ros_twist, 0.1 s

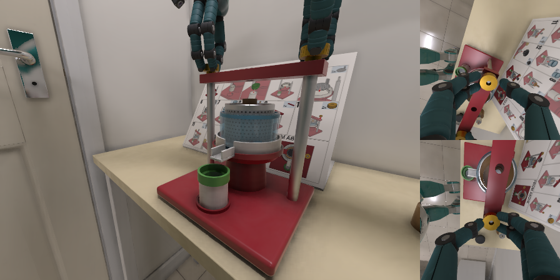R 421 69 234, 0 -1 -100, 100 7 0, 19, tips 0 -18 144, 12 19 146, -12 18 146. L 448 239 234, -1 1 -100, 97 23 0, 32, tips 0 25 145, 12 -24 146, -12 -24 147. Base. Head 34 15. Camera 170 53 173, 80 55 -26, 56 -83 0

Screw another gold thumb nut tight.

right_twist: {linear: {x: 0.001, y: 0.008, z: 0.004}, angular: {x: 0.01, y: -0.02, z: -2.19}}
right_gripper: {position: 0.004}
right_thumb: {thumb_x: 0.000, thumb_y: 0.000, thumb_z: 0.000}
right_index: {index_x: 0.000, index_y: 0.000, index_z: 0.000}
right_middle: {middle_x: 0.000, middle_y: 0.000, middle_z: 0.000}
left_twist: {linear: {x: -0.004, y: 0.005, z: -0.002}, angular: {x: 0.00, y: 0.01, z: 2.25}}
left_gripper: {position: 0.032}
left_thumb: {thumb_x: 0.000, thumb_y: 0.000, thumb_z: 0.000}
left_index: {index_x: 0.000, index_y: 0.000, index_z: 0.000}
left_middle: {middle_x: 0.000, middle_y: 0.000, middle_z: 0.000}
cmd_vel: {linear: {x: 0.000, y: 0.000}, angular: {z: 0.00}}
head: {pan: 0.00, tilt: 0.00}
